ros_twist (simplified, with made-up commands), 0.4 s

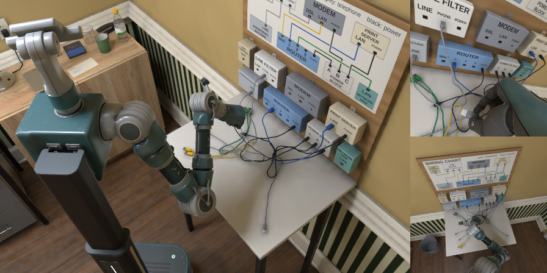R 314 -435 210, 21 3 -98, 23 -97 2, 1, tips 17 36 124, 16 58 126, 7 45 62, -10 43 56, -22 42 51. Base. Camera -626 -485 1248, 64 11 -76, 8 -99 -8

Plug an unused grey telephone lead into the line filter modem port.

twist: {linear: {x: 0.065, y: -0.039, z: 0.038}, angular: {x: -0.11, y: -0.10, z: -0.62}}
gripper: {position: 0.000}
thumb: {thumb_x: 0.000, thumb_y: 0.000, thumb_z: 0.000}
index: {index_x: 0.000, index_y: 0.000, index_z: 0.000}
middle: {middle_x: 0.000, middle_y: 0.000, middle_z: 0.000}
ring: {ring_x: 0.000, ring_y: 0.000, ring_z: 0.000}
little: {little_x: 0.000, little_y: 0.000, little_z: 0.000}
cmd_vel: {linear: {x: 0.000, y: 0.000}, angular: {z: 0.000}}
